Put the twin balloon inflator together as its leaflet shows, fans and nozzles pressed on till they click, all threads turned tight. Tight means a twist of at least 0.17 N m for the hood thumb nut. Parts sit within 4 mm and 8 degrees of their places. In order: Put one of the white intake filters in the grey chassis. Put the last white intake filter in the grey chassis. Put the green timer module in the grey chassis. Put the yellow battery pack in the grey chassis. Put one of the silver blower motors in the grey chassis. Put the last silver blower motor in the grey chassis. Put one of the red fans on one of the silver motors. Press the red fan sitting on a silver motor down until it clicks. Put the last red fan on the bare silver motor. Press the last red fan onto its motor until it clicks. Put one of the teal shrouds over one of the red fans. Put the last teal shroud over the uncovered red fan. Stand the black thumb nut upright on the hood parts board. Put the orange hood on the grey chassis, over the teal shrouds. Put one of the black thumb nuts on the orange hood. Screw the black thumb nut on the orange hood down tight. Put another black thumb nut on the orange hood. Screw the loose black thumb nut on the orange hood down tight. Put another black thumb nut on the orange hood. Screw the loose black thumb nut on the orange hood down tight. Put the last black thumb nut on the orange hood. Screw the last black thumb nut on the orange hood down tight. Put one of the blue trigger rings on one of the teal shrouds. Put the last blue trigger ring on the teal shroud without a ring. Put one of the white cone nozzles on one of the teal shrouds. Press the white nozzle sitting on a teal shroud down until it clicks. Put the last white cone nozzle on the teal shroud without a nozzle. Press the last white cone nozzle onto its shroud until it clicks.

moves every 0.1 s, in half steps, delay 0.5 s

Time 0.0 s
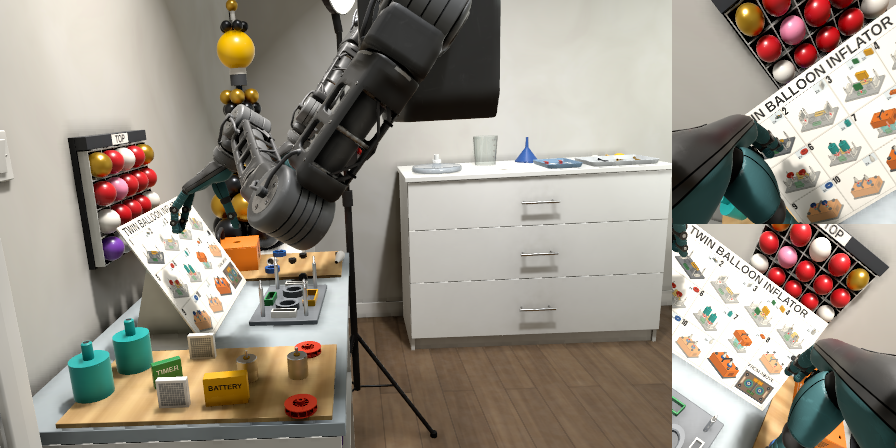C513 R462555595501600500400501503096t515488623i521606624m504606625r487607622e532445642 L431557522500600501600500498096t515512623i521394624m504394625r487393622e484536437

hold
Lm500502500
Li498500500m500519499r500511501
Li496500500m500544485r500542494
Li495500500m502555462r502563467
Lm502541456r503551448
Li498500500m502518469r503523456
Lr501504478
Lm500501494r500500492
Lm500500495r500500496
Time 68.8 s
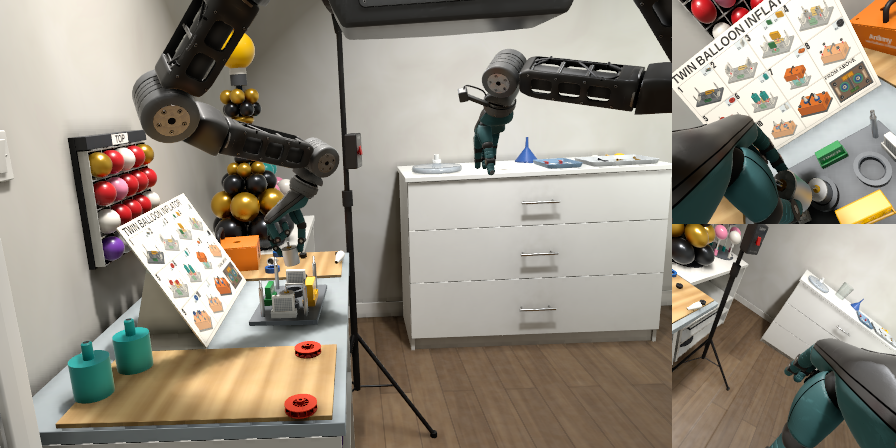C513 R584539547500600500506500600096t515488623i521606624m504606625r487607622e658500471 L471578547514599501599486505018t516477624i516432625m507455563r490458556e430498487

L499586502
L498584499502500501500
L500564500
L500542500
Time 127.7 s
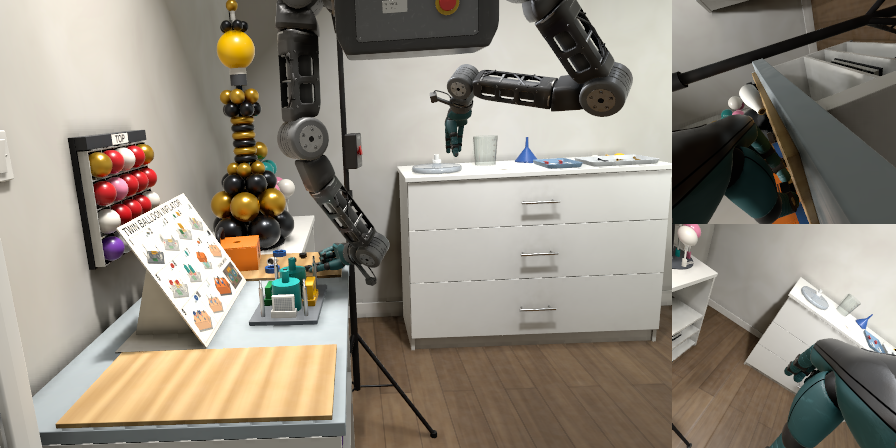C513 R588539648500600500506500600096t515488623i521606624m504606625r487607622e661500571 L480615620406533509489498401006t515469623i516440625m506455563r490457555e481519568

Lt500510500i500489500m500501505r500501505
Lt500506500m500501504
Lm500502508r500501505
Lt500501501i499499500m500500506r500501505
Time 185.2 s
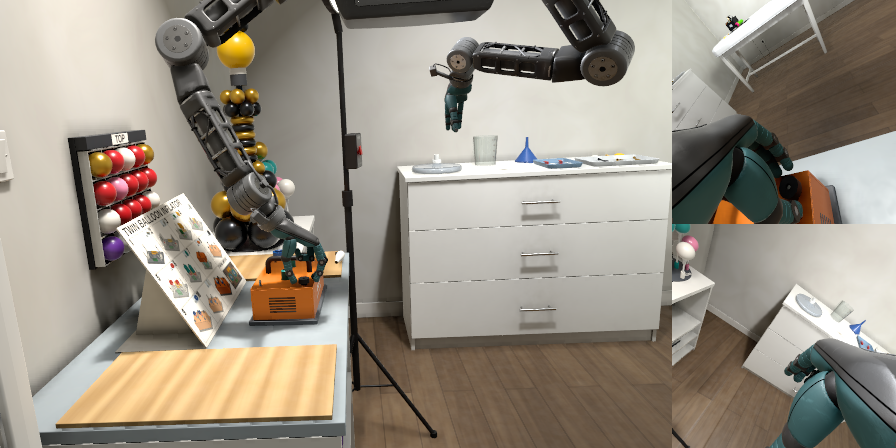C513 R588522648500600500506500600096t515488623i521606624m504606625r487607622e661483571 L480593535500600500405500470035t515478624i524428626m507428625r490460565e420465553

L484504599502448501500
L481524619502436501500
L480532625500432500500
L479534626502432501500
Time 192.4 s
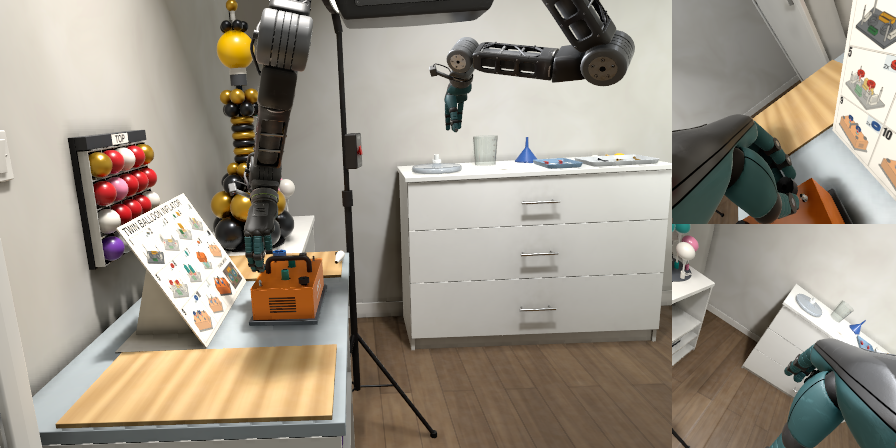C513 R588522648500600500506500600096t515488623i521606624m504606625r487607622e661483571 L454585536500600500503500600016t514470624i523441625m506437625r490457556e479470508

L499510502
L499512502
L500510500
L500510500
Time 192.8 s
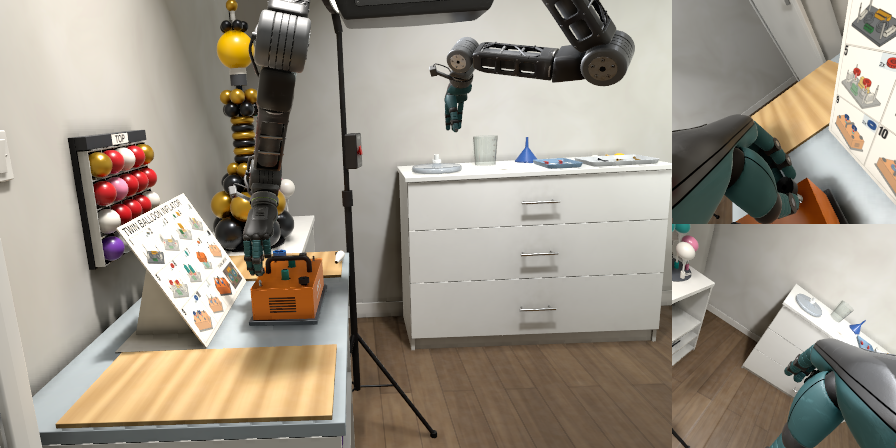C513 R588522648500600500506500600096t515488623i521606624m504606625r487607622e661483571 L453587536499600500504500600016t514470624i523441625m506437625r490457556e479471509

L500510500
L500512500
L500510500t501489497i500504499m500506498
L500508500
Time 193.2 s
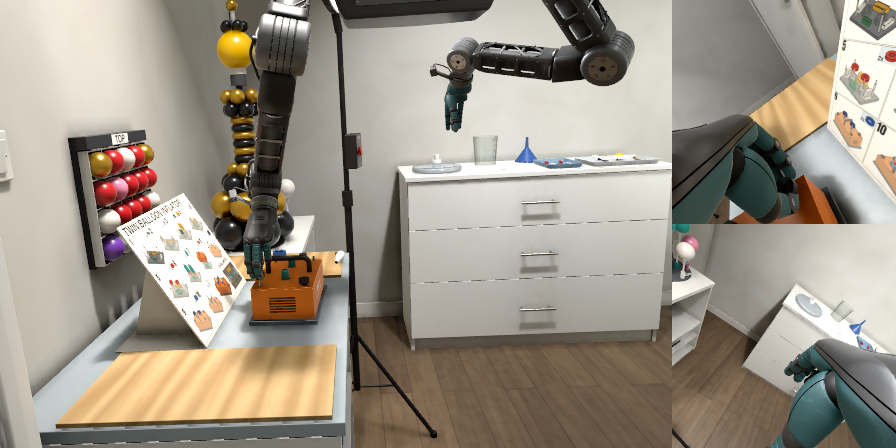C513 R588522648500600500506500600096t515488623i521606624m504606625r487607622e661483571 L453590536499600500504500600016t514470624i523441625m506437625r490457556e479472510

hold
hold
L501500498
hold
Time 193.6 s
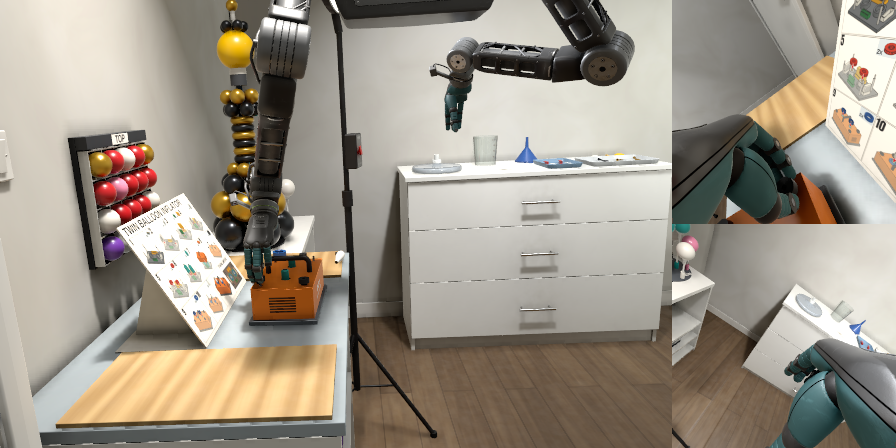C513 R588522648500600500506500600096t515488623i521606624m504606625r487607622e661483571 L453592536499600500504500600016t514470624i523441625m506437625r490457556e479474511

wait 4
L501502498500544500500t502487497i499505499m500507498
L501502498499590497500t502486496
L501502498499608497500e449466479
L500502500500610500500t499486496i499505498
L498502499500612500500e443466490
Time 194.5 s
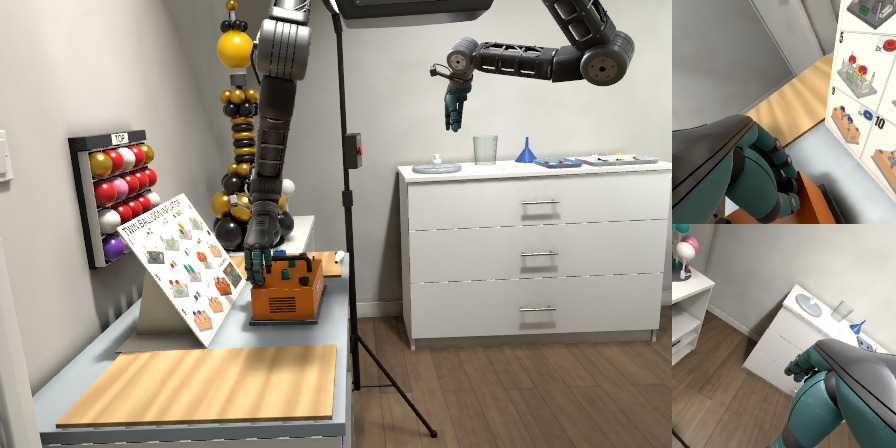C513 R587522648500600500506500600096t515488623i521606624m504606625r487607622e661483571 L453592536499600500504500600016t515470624i524441625m506437625r490457556e479474511

L498502499500612500500
L498500499498610499500e437472502
L498502499498610499500
L497502498501612498500
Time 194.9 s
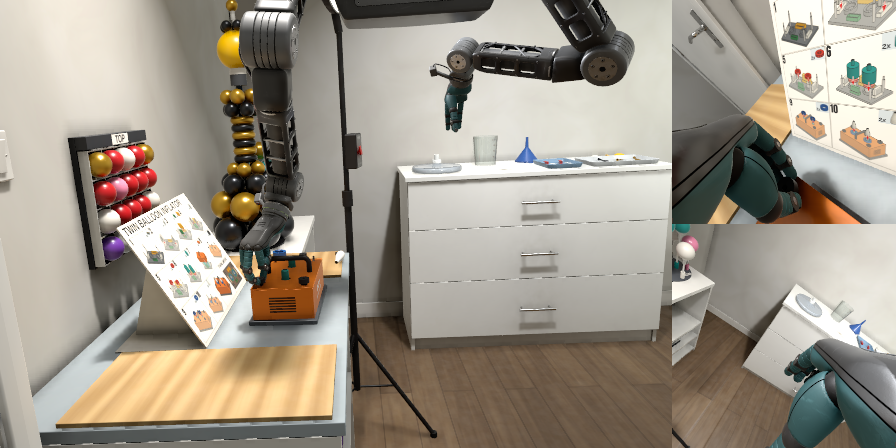C513 R587522648500600500506500600096t515488623i521606624m504606625r487607622e661483571 L453593536500600500560500580015t517470624i524442625m506439625r490457556e473470508

L498500499501612498500e429484526
L497500501500612500500
L497502501500612500500t497486496
L497502501500610500500e424498556
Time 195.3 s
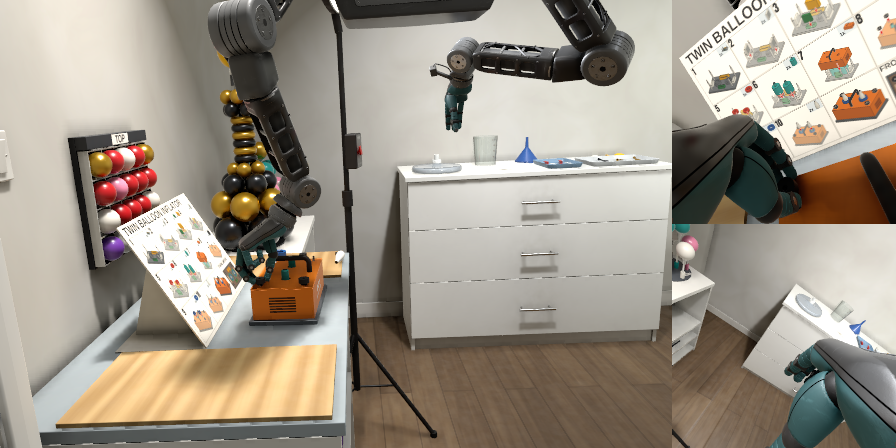C513 R588522648500600500506500600096t515488623i521606624m504606625r487607622e661483571 L453593537500600500599500512015t517470624i524442625m506439625r490457556e461463507

L497502501499610497500e413508584
L496500502499612497500e418508592
L494500501500612500500
L496502502500610500500
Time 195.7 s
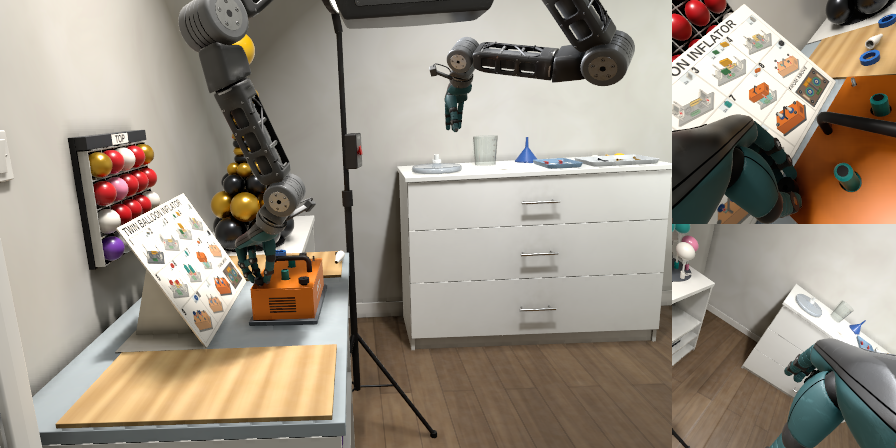C513 R588522648500600500506500600096t515488623i521606624m504606625r487607622e661483571 L454593537500600500577500436015t517470624i524442625m506439625r490457556e447460512

L496500502501610498500
L495500504499612497500
L497502505498612499500
L498500503500612500500
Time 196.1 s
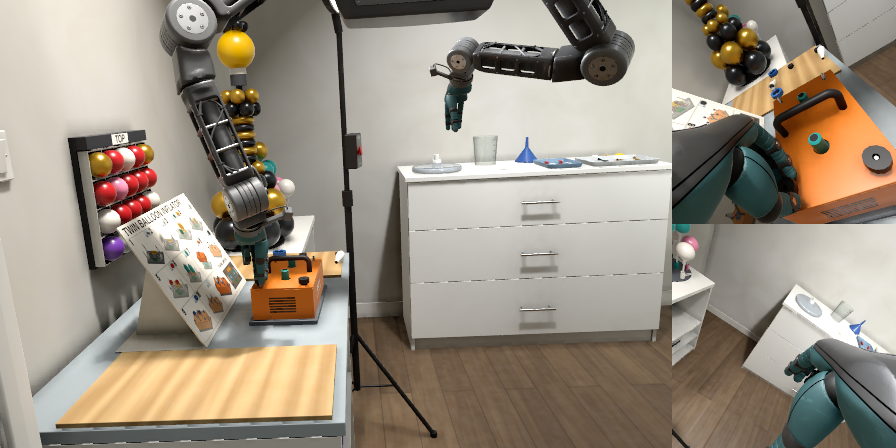C513 R588522648500600500506500600096t515488623i521606624m504606625r487607622e661483571 L455593537500600500506500400015t516470624i524442625m506438625r490457556e431460527

L498500503501604498500
L497502505500566500500
L498500506500526500500
hold
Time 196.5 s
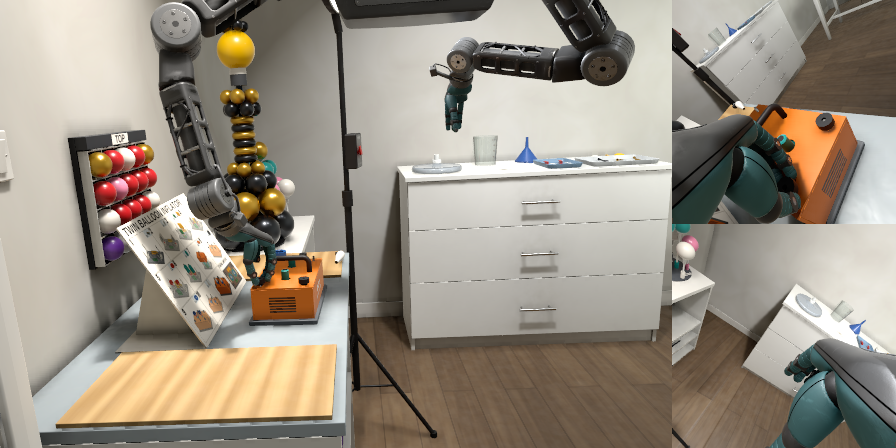C513 R588522648500600500506500600096t515488623i521606624m504606625r487607622e661483571 L455593536500600500432500426015t516470624i524442625m506438625r490457556e421460541

hold
L500502504t497490497i499504499m499505498
L501502503500492500500t499496499i500501499m500502499
L501502503500456500500t500501500i500499500m500499500
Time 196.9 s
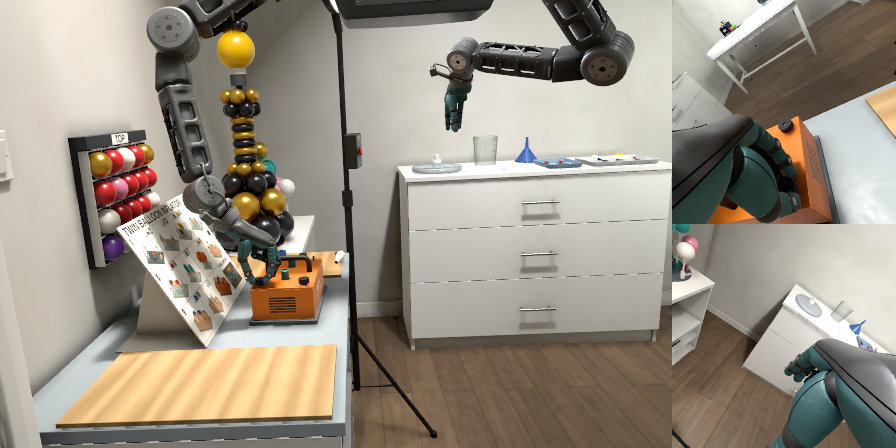C513 R588522648500600500506500600096t515488623i521606624m504606625r487607622e661483571 L455593536499600500403499477015t516470624i524441625m506438625r490457556e416459555

L501502503500418500500t500503500i500497500m501497500
L501502503502396501500t500505500i500495500m500495500
L499500502502390501500t500506500i500490500m500493500r500502504
L500500500502390501500i499491500m500496500r500503506
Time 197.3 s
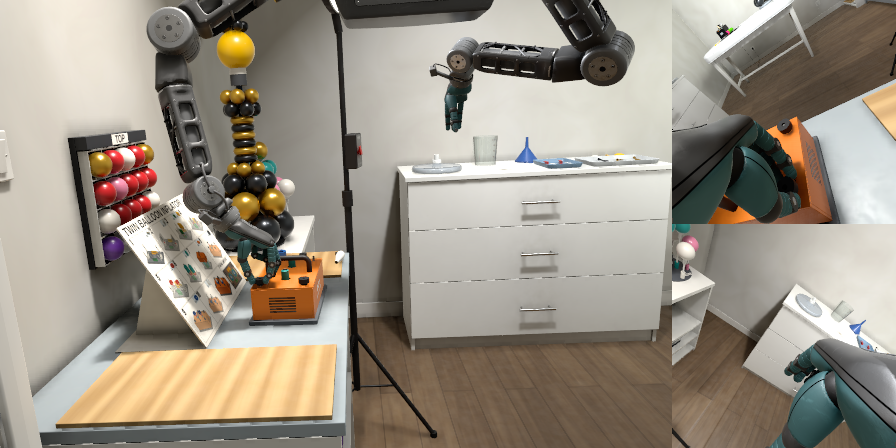C513 R587522648500600500506500600096t515488623i521606624m504606625r487607622e661483571 L455593536500600500403500477015t516470624i524441625m506438625r490457556e416459556

L500500500501390503500t499501500i499495500r500503507
L500500500501388503500t499499500r500501506
L500500500500388500500
L500500500500388500500t500499500r500499503
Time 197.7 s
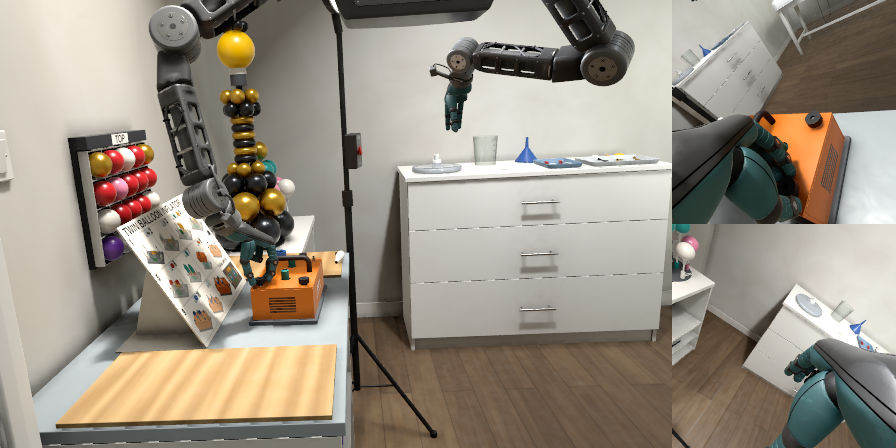C513 R588522648500600500506500600096t515488623i521606624m504606625r487607622e661483571 L455593537500600500433500426024t516475625i525437625m507433625r490457556e419461547

L501500503501388503500t500499500
L502500501501388503500
L500500500502390501500
L500500500502390501500
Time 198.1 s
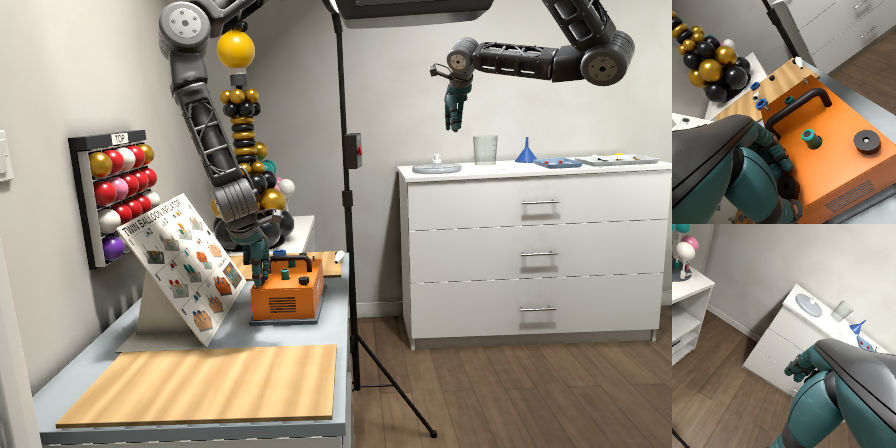C513 R588522648500600500506500600096t515488623i521606624m504606625r487607622e661483571 L454593537500600500508500400031t515477625i524430625m507430625r490461564e427462533

L500500500499390502500
L502500501499390502500
L500500500500390500500t500495500i500504500m500505500
L501500498500390500500
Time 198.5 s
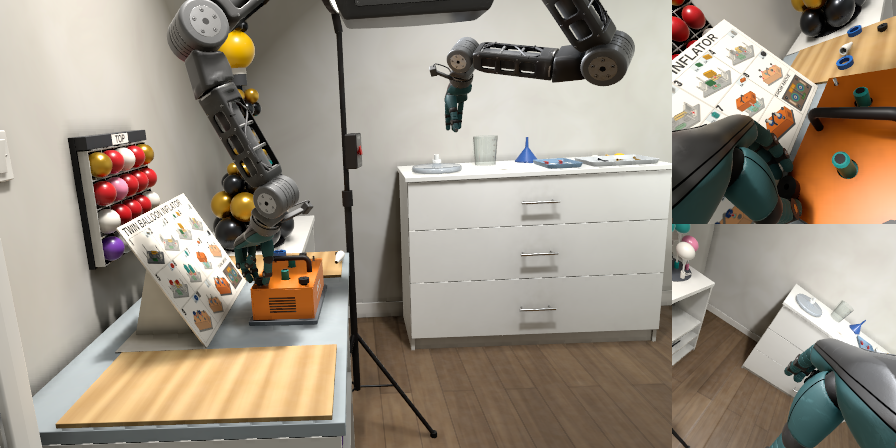C513 R588522648500600500506500600096t515488623i521606624m504606625r487607622e661483571 L454593537500600500579500438030t515476625i524430625m507430625r490460566e437462522

L499500497499390502500t500495500i500504500m500505500
L501500498499390502500t500500499i500504500m500505500
L498500499500400500500i500504500m500505500
L497500501500474500500t501500500i500504500m500505500
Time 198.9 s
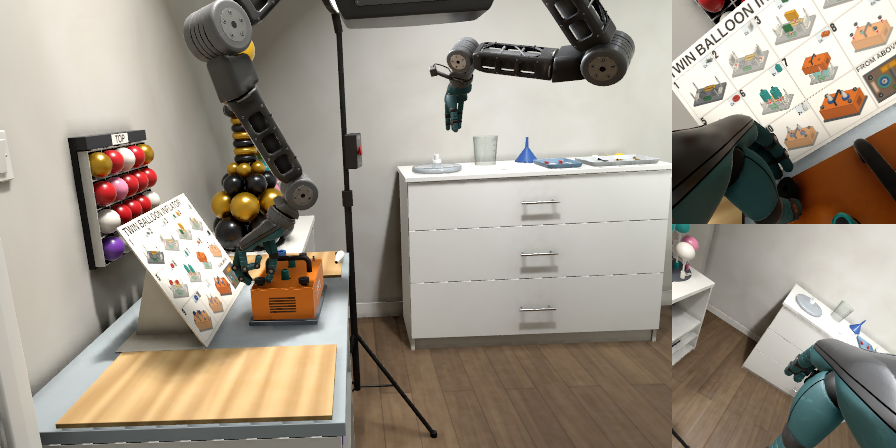C513 R588522648500600500506500600096t515488623i521606624m504606625r487607622e661483571 L453593537500600500599500515030t515476625i524430625m507431625r490460566e448464514

L499500502500562500500t501500500i500504500m499500500e470488502
L502500501500608500500i500504500
L499500502500616500500i500504500m500499500e442478508
L502500501498616499500t500495499i500501500m500503499
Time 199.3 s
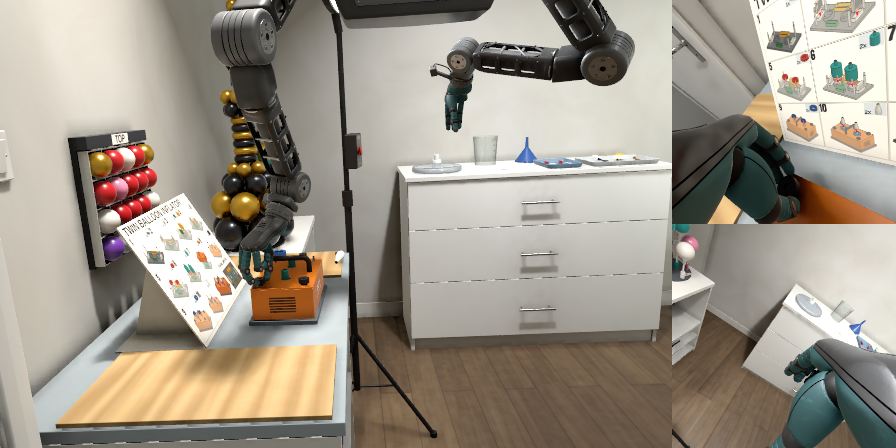C513 R588522648500600500506500600096t515488623i521606624m504606625r487607622e661483571 L454593536500600500557500582022t514473624i524436625m507437625r490460566e461468510

L502500501499616497500t500490498i499502499m500506498r500500498
L503500499501616498500t501485497i499504498m500508497r500500497e442484525
L501500498501616498500i499506497
L500500500501616498500t499487496i499508497m500508497r500500497
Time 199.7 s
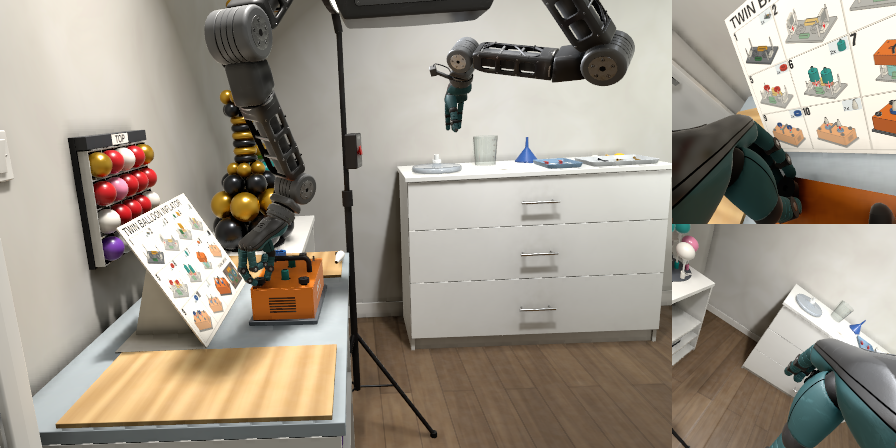C513 R587522648500600500506500600096t515488623i521606624m504606625r487607622e661483571 L453593536500600500586500552020t515474624i524440625m506438626r490460566e459467510

L500500500500616500500r500500497
L501500498500616500500
L501500498499616497500i498507498r500500497
L501500498499616497500
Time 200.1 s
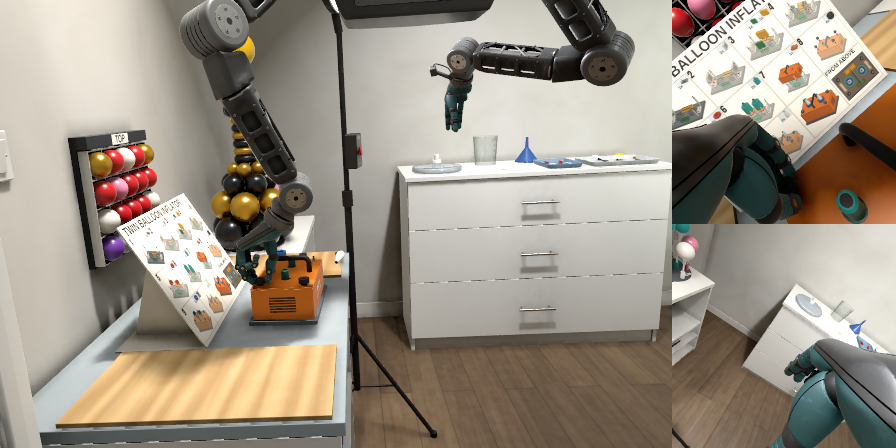C513 R588522648500600500506500600096t515488623i521606624m504606625r487607622e661483571 L454593537500600500595500469016t517471624i524440625m506439625r490460564e447463514

L501500498499616497500
L499500497500616500500t498487497r500499498
L498500499500614500500
L498500499498614499500
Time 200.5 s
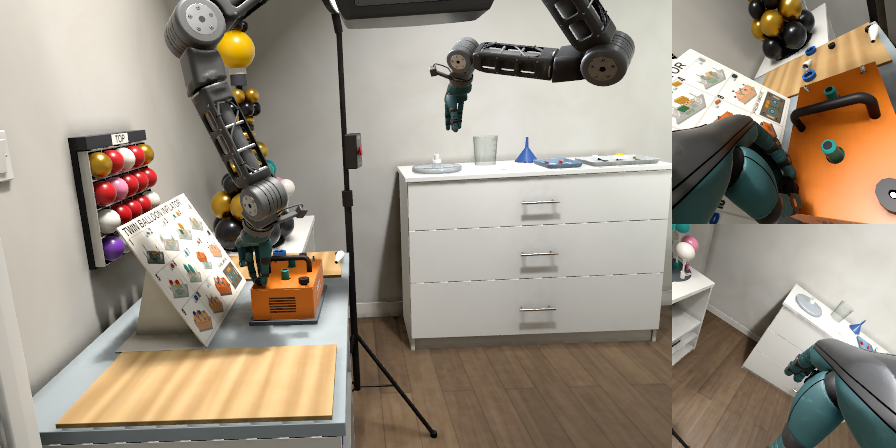C513 R588522648500600500506500600096t515488623i521606624m504606625r487607622e661483571 L454593537499600500538500408016t517471624i524441625m506439625r490460561e435461523

L498500499498610499500i499506498r500499498
L496500500498574499500
hold
L497500501498504499500
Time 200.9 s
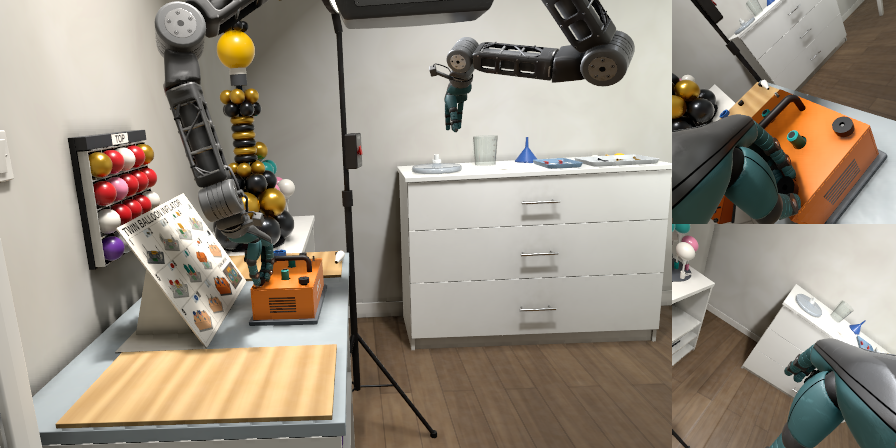C513 R588522648500600500506500600096t515488623i521606624m504606625r487607622e661483571 L455593537499600501455500411016t516471624i523441625m506439625r490459558e425461536

hold
Lm499510496r500499500
Lt500490497i499505498m499508497
L499500502t500496499i500502499m500503499
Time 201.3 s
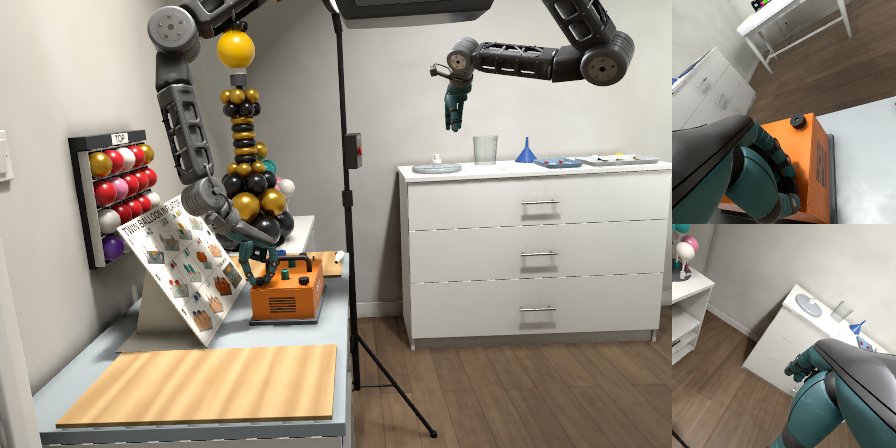C513 R588522648500600500506500600096t515488623i521606624m504606625r487607622e661483571 L455593536500600500410500456016t515471624i523441625m506439626r490458556e418460550

Lt500501500i500499500m501499500r500501500
Lt500503500i500497500m501497500
Lt500505500i500495500m500495500
Lt500506500i500492500m500493499r500501504
Lt500503500r500501505
Li500496500m500497499r500500507
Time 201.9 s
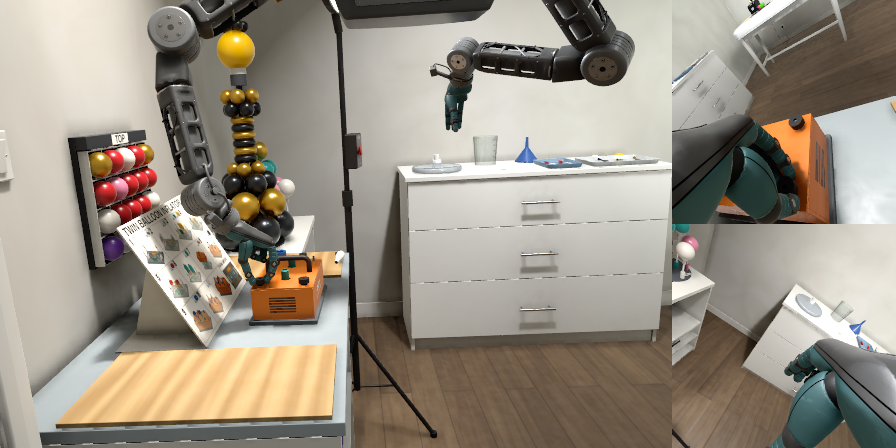C513 R588522648500600500506500600096t515488623i521606624m504606625r487607622e661483571 L455593536500600500410500456017t515471624i524440625m506438626r490457556e417460551

L502500501500494500500t500499500m499500500r500501506
L503500502500456500500m500501500r500501505
L503502502502412501500
L501502498502388501500e539506420
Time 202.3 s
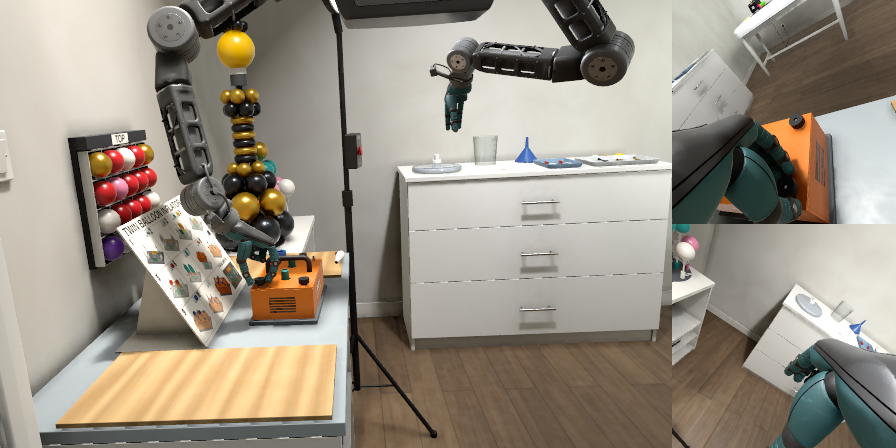C513 R587522648500600500506500600096t515488623i521606624m504606625r487607622e661483571 L455593536500600500410500456029t515476624i524433625m507431625r490459558e417460551

L497500501502382501500
L496500502501382503500
L498500503501382503500
L499500502502380501500
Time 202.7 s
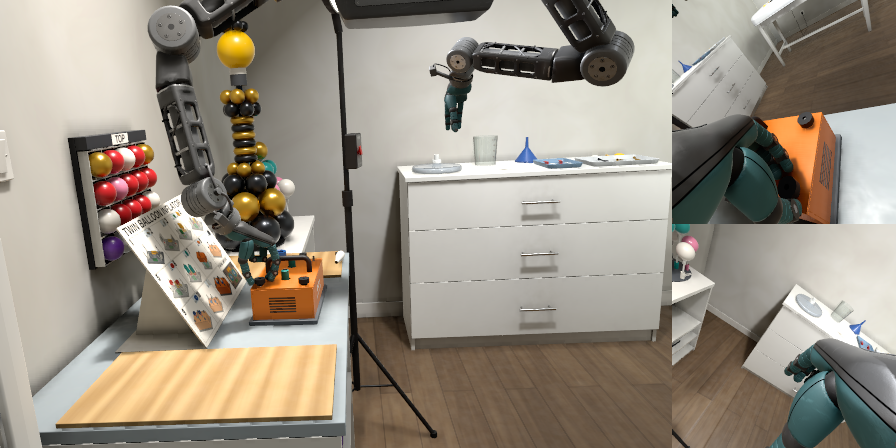C513 R587522648500600500506500600096t515488623i521606624m504606625r487607622e661483571 L455593537500600499422500438030t515476624i524431625m506430625r490460565e418460549

L497500501502380501500
L497500501501382503500
L500500500501382503500
L500500500499382502500
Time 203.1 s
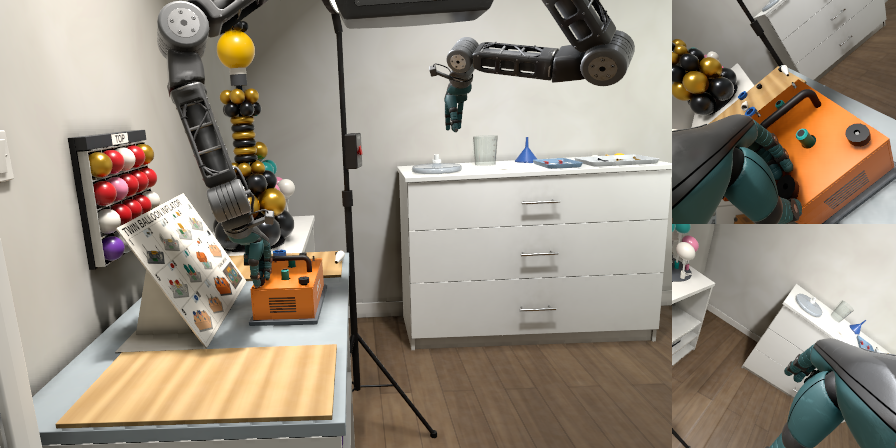C513 R587522648500600500506500600096t515488623i521606624m504606625r487607622e661483571 L454593537500600499495499400030t515476624i524431625m507431625r490460566e426461534

L498500499499382502500
L497498501501382503500
L500500500501382503500t500496500i500504500m500504500e560518477
L500500500499384502500t500495500
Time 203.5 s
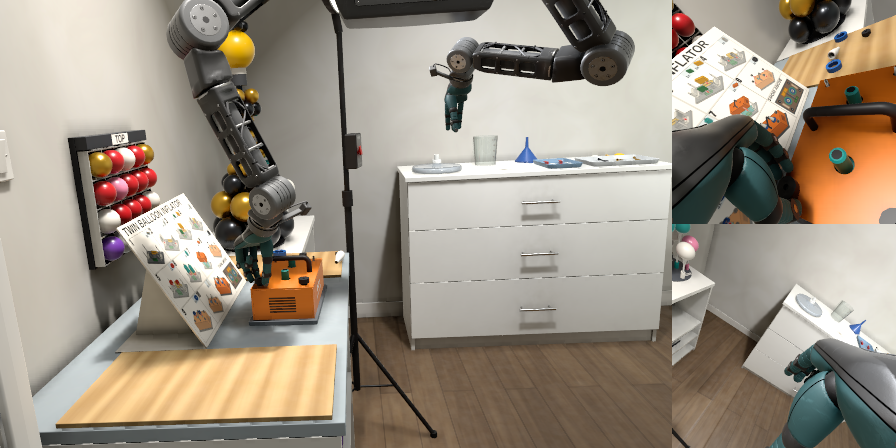C513 R588522648500600500506500600096t515488623i521606624m504606625r487607622e661483571 L454593537500600500573500432030t515476624i524431625m507431625r490460566e437462521

L500500500500384500500i500504500m500505500e552522493
L501500498500384500500t500501500i500505500m500505500
L499500497500394500500m500505500
L501500498500470500500i500505500m500505500
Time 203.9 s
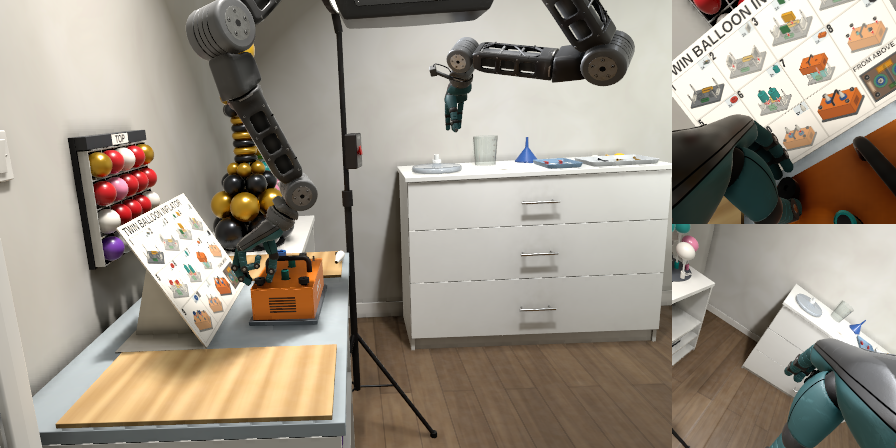C513 R588522648500600500506500600096t515488623i521606624m504606625r487607622e661483571 L453593536500600500599500513030t515476624i524431625m507431625r490460566e450463513

L500500500498558499500i500505500m500505500e493490493
L499500502498606499500i500505500m499500500
L501500506500618500500t500498500i500501500m500501500
L501500506503618499500t501493499i499502499m500503499e444476507
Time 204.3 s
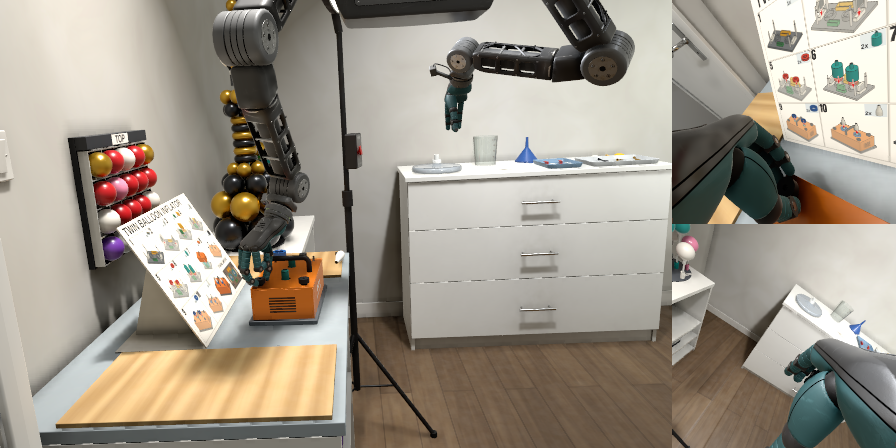C513 R588522648500600500506500600096t515488623i521606624m504606625r487607622e661483571 L453593536500600501555500583022t515474625i524437625m507437625r490460566e462468510

L503500502501616498500t501488497i499504498m500506497r500500497
L502500501501616498500t501485496i499507497m500508496e428484528
L502500501500616500500t500486496r500500497
L502500501500616500500i499508498m499509497r500500497
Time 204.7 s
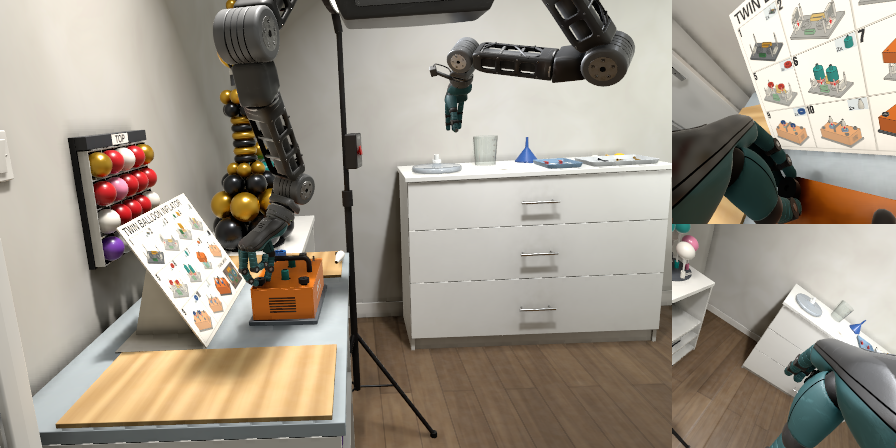C513 R588522648500600500506500600096t515488623i521606624m504606625r487607622e661483571 L453593536500600499583500555020t515475625i524441626m506439626r490460566e463467509

L503500499501614498500t499486496e438494546
L501498498499614497500r500500497
L501500498499616497500
L501500498501616498500r500499497
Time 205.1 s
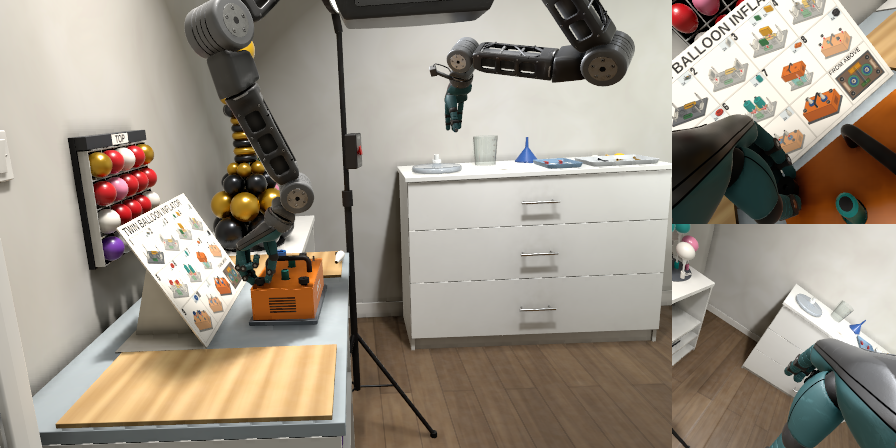C513 R588522648500600500506500600096t515488623i521606624m504606625r487607622e661483571 L454593537500600500596500472016t516472624i524441625m507440625r490460563e450463512

L501500498500616500500
L499500497498614499500
L498500499498614499500i498507497r500499498
L498500499498616499500
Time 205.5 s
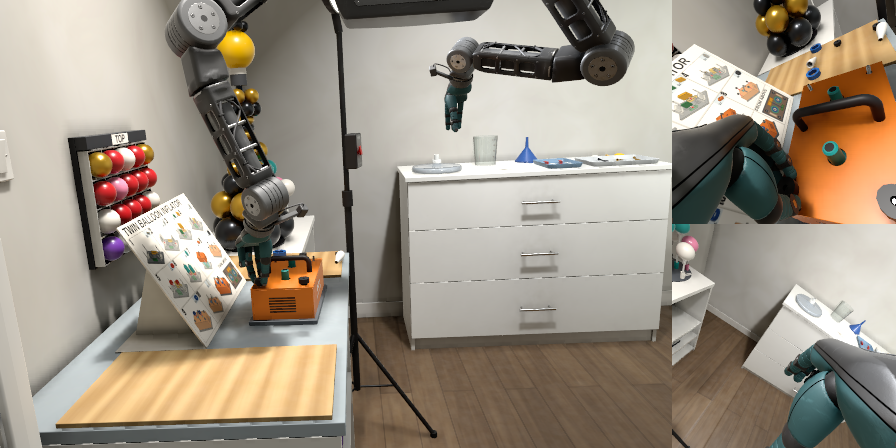C513 R588522648500600500506500600096t515488623i521606624m504606625r487607622e661483571 L454593537500600500542500409016t516472624i524441626m506440626r490460560e436461521

L498500499498612499500
L496500500498572499500
L496498500498528499500
L497498501
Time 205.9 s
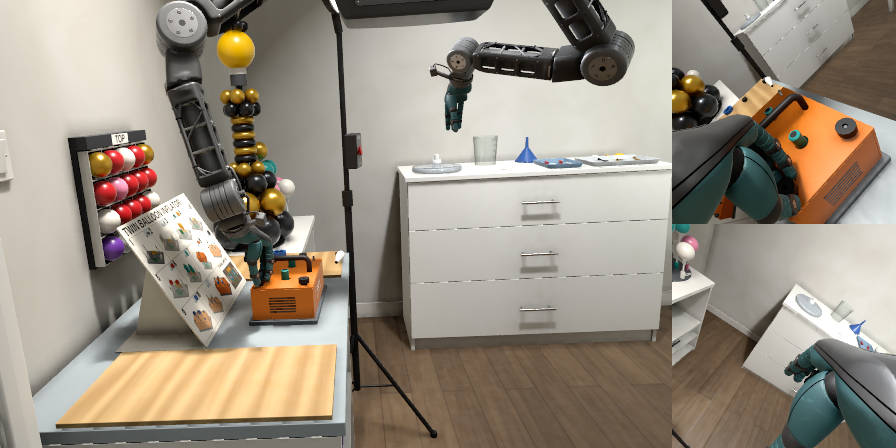C513 R588522648500600500506500600096t515488623i521606624m504606625r487607622e661483571 L455593537500600500459500409016t516472624i524441626m506440626r490459557e425461535

hold
L498500499500500500500t499488497m500510496r500499500
hold
hold
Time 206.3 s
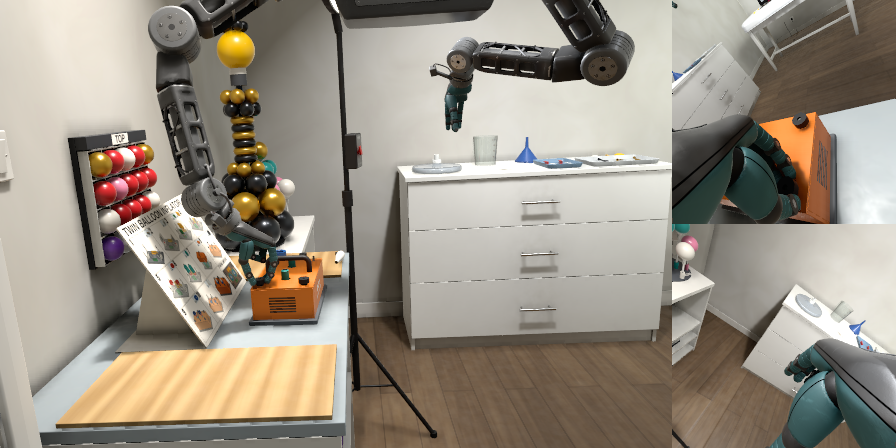C513 R588522648500600500506500600096t515488623i521606624m504606625r487607622e661483571 L455593536500600500412500452016t516472624i524441625m506440626r490458556e418460549

hold
Lt500489497i499507498m500509496
Lt500495499i500503499m500504498
L498500503500496500500t500501500i500499500m500499500
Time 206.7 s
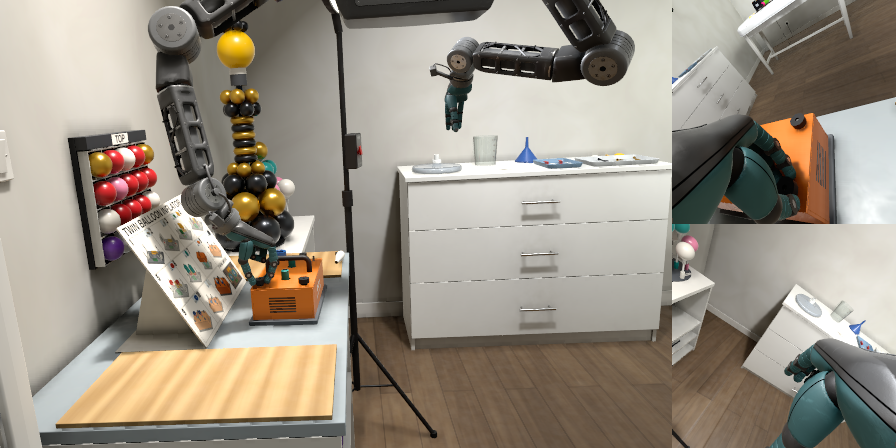C513 R588522648500600500506500600096t515488623i521606624m504606625r487607622e661483571 L455593536500600500411500454016t515471624i524441625m506439626r490457556e418460550

Lt500503500i500497500m500498500
Lt500505500i499496500m500496500
Lt500506500i500492500m500492499r500501503
Lt500502500i500491499m500492498r500502506
